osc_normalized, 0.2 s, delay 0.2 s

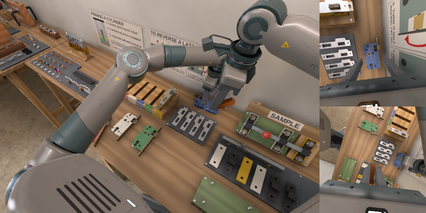R 474 -131 1139, 0 9 -100, 100 0 0, 15. L 716 -112 921, 12 -2 -99, 98 -19 12, 80. Base. Camera 105 -95 1537, 58 24 -78, 38 -93 -1

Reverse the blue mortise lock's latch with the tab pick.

[0.000, 0.000, 0.000, 0.000, 0.000, 0.000, 0.99, 0.004, 0.005, -0.050, 0.000, 0.000, 0.000, -0.24, 0.000, 0.000, 0.000]
